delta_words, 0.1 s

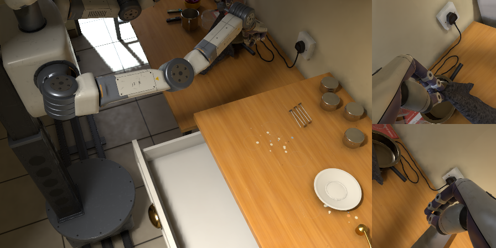R 245 971 1132, 0 100 0, 69 0 73, 0, tips 15 43 123, 24 51 126, 5 49 125, -10 41 60, -22 40 55. L 158 971 1347, 0 100 0, -99 0 -12, 0, tips 16 -35 125, 25 -48 125, 6 -47 124, -10 -43 56, -22 -42 51. Camera 2004, 0 80 60, 100 0 0

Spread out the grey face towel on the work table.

Rt499502499i500498500m500499500r500500499l501501499 L right 0t505457476i492520489m498517489r500500500l501501500
